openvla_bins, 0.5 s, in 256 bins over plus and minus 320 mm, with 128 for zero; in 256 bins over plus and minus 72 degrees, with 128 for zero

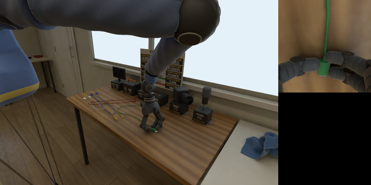R 81 218 879, 12 95 29, 82 -26 51, 11, tips 0 -20 157, 15 10 158, -15 17 159. Base. Camera 540, -1 -92 -38

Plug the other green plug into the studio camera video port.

132 100 122 144 107 114 0 128 128 129 128 128 129 128 128 129 128 128 128
